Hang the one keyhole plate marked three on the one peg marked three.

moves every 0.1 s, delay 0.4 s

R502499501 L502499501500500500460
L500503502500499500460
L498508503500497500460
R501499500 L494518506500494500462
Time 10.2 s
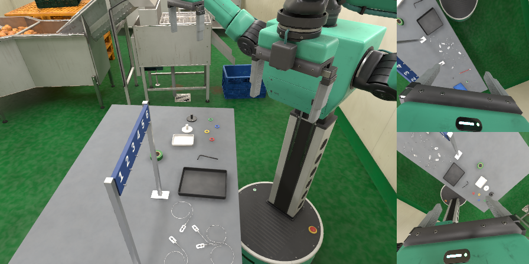C538 R492563455500600500430500572110e483528546 L539563351499600500569500428110e631524346

L490528509500491500500
L486539511500488500500e485506498
L483546513500485500500e481507499
L482549515500484500500e478509499
L483550515500483501500e476511499
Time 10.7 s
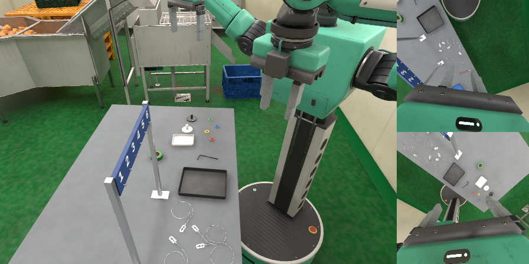C538 R492563455500600500430500572110e483528546 L536570353500600500575500434040e629526345

L483549514500484501500e475512500
L484550514500484500500e473513500
L484551514500484500500e471514501
L484550513500484501500e471515502
L485551513500483501500
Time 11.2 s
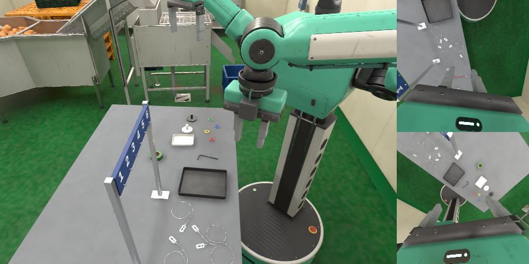C538 R492563455500600500430500572110e483528546 L526596360500600500591500458040e618530345

L485551512500483501500
L485551512500484500500
L486551512499484500500e467522507
L486551512499484501500e468521509
L486552512500484501500e469524509
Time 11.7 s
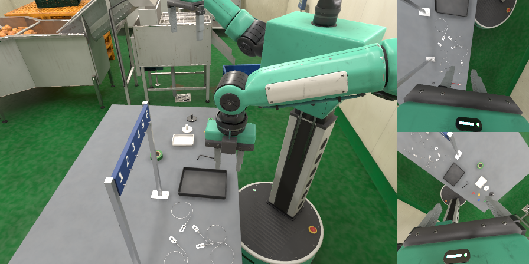C538 R492563456500600500430500572110e483528546 L517624367500600500599500488040e603538346

L487551511500484501500e472535504
L487552510500484501500e474542502
L488552510500484501500e476543503
L488552510500484501500e478546504
L488552510500484500500e479546507
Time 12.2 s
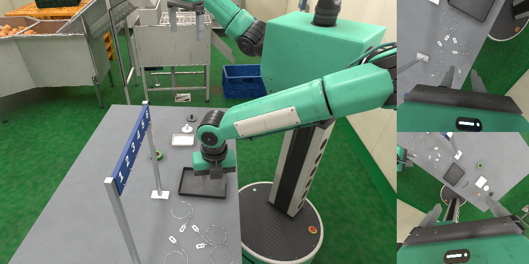C538 R492563456500600500430500572110e483528546 L508652374500600500598500518040e586551350

L488552510500484500500e481551508
L489548510499485501500e485550508
L491544508499486501500e486541510
L493532505500489501500
L496521504500493501500
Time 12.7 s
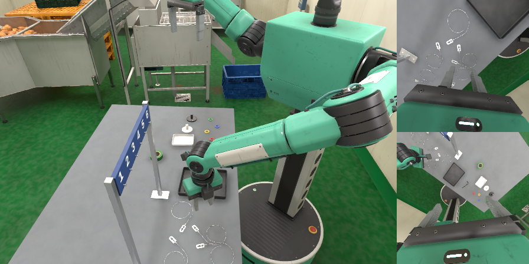C538 R492563455500600500430500572110e483528546 L502678378501600500590499543040e577570352

L499511502
hold
L501500499500500500500
hold
L501499500500500500488
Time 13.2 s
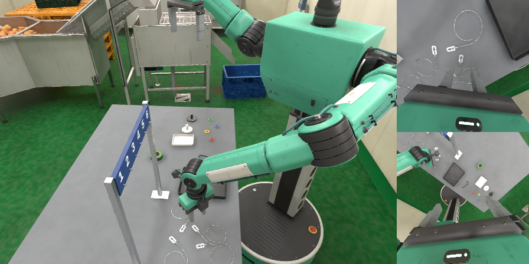C538 R492563456500600500430500572110e483528546 L497697382500600500580500561040e570589357

L501501501
L501504500
L500511500
L499519499500499501500
L498525499e501530504
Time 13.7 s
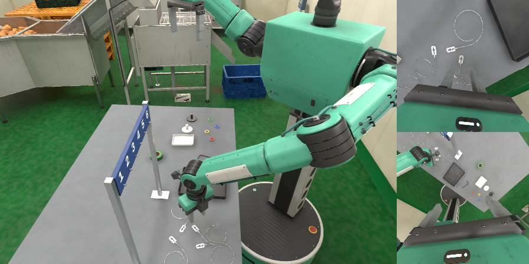C538 R492563455500600500430500572110e483528546 L497697382500600500580500561029e570589358

L498527499500499500500e501534506
L499525499500499500500
L499520500
L500513500
L501508501
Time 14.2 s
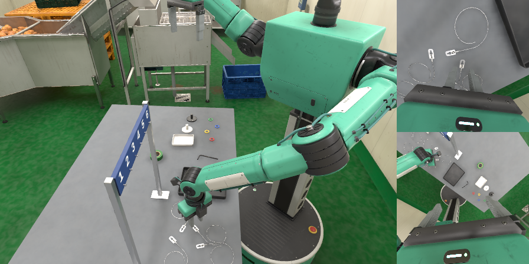C538 R492563456500600500430500572110e483528546 L496708381500600500579500562028e570600360

L501504500
L502502500
L502502500
hold
hold
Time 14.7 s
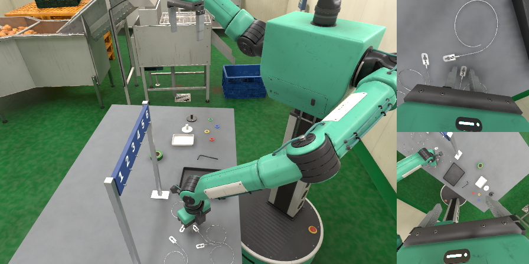C538 R492563456500600500430500572110e483528546 L495715381500600500579500562028e569606362

L502502500500500500472
hold
hold
hold
hold
hold
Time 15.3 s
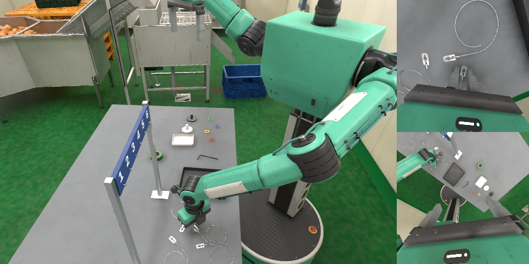C538 R492563456500600500430500572110e483528546 L495715381499600500579501562013e569606362

L502501500
L502500501501500500500
L501499504
L501498508501500501500
L501497511502500502500
L501496510502500502500
L501496508502500501500
L500496506502500501500
hold
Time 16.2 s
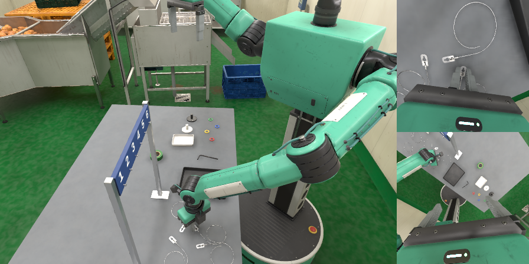C538 R492563455500600500430500572110e483528546 L495715383499600501579500562013e569606362

hold
hold
hold
hold
L503498501
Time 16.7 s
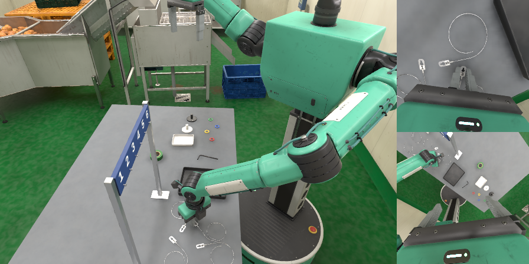C538 R492563455500600500430500572110e483528546 L495714386497600504579500562013e570605361

hold
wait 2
L502496500
L502491500
L501482500
L501473499500499501500
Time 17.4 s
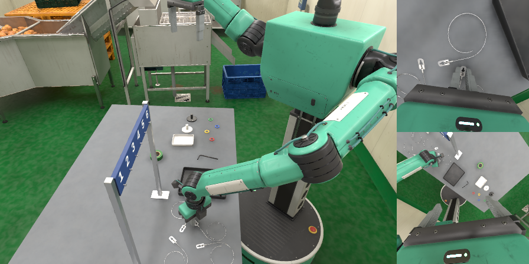C538 R492563456500600500430500572110e483528546 L495713387497600504579500562013e570605361

L500466499502498503500
L499462498503497506500
L498462498505496509500
L496465498507495512500
L495469497508494513500
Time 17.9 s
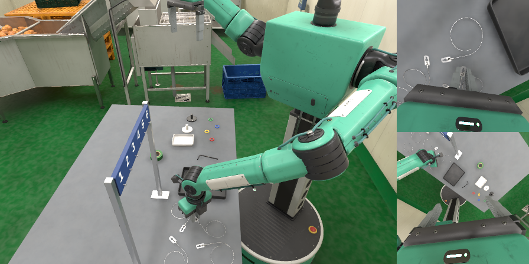C538 R492563456500600500430500572110e483528546 L495703386495600505578501563013e572597357

L494469497508493515500e522486481
L494470497508492515500
L494469497508493515500
L494470496508493515500
L493468495508493516500
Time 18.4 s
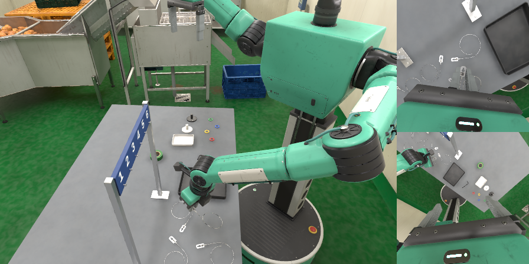C538 R492563455500600500430500572110e483528546 L492687385476596514571508570013e580589348

R502499500 L493469496508493516500
L493469496508493515500
L492468496508493515500
L492468496508493515500e519507490
Re500500498 L493469496508493516500e521517490
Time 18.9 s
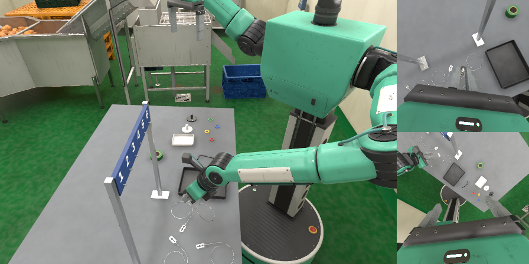C538 R492563455500600500430500572110e482527546 L488669383445581522556516581013e594582338

L492469496508493516500e524530490
L492468495508493516500e524538492
L491467494508493516500e521543496
L491468494508492516500e519547500
L491468494508492516500e516549504
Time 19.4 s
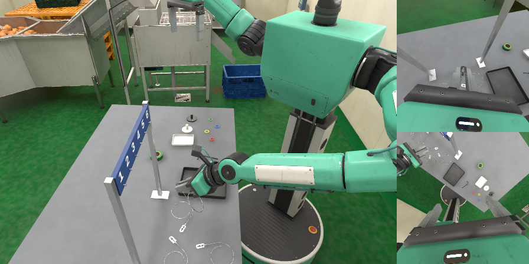C538 R492563456500600500430500572110e482528546 L483654381425562524542517589013e603585333

L490468494508493516500e511551509
L490468494508493516500e507555515
L490469493508492516500e503558521
L490469493508492515500e499558527
L491472494507493514500e495553530
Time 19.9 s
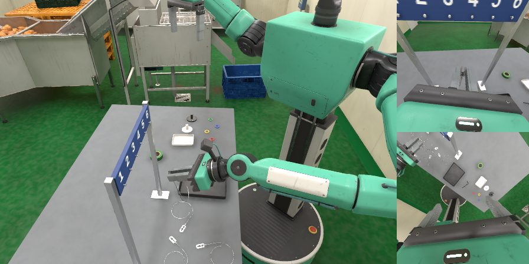C538 R492563456500600500430500572110e483528546 L478635377407532520525511596013e615612332

L492476494506494512500e492545530
L494484496505496509500e492534525
L497490497503497506500
L499495499
L501497501
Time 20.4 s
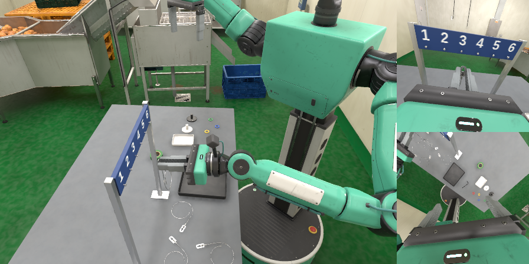C538 R492563456500600500430500572110e483528546 L473622374401508512512503599013e616634342

L502498501500500501500
hold
L501499500
L501499500
hold
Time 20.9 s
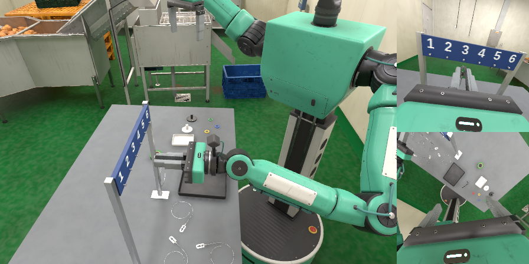C538 R492563456500600500430500572110e483528546 L471618373400500508508500600013e614644349

L499498501
L496497501e492502505
L491495501e487505510
L487495501500499500500e484505512
L485495501e482503512
L486495502e483503512
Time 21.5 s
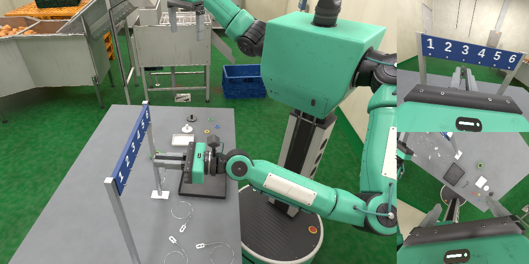C538 R492563456500600500430500572110e483528546 L470618373400500508508500600013e612644350

L490496501e486503510
L494498500e490502507
L497498500
hold
hold
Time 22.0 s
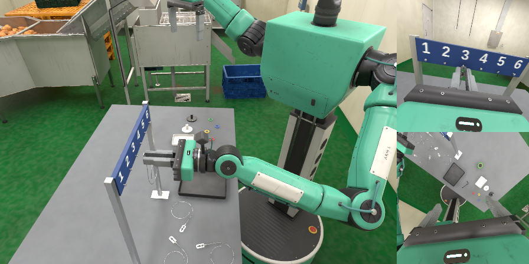C538 R492563456500600500430500572110e483528546 L463616374400500508508500600013e604647356

hold
L501499501
L500499501
L499499501
L498499501
L497499501
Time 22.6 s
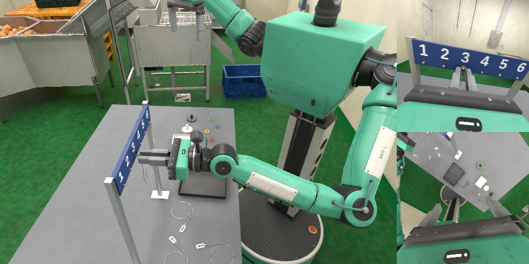C538 R492563456500600500430500572110e483528546 L461615374400500508508500600013e603647357

L497499501
L498499500
L500499500
L501499500
L502501500
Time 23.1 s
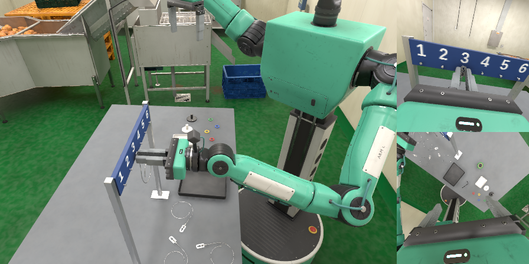C538 R492563456500600500430500572110e483528546 L459616374400500508508500600013e601647358

L502502500
L502502500
L502502500
hold
hold
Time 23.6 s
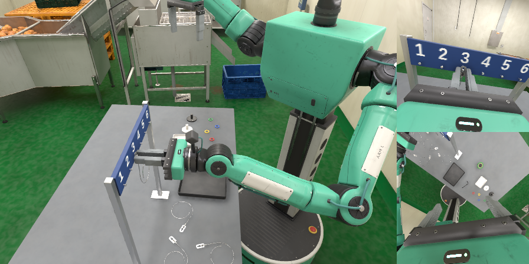C538 R492563456500600500430500572110e483528546 L458616374400500508508500600013e601647358

hold
L502499500500500500527
hold
hold
hold
hold
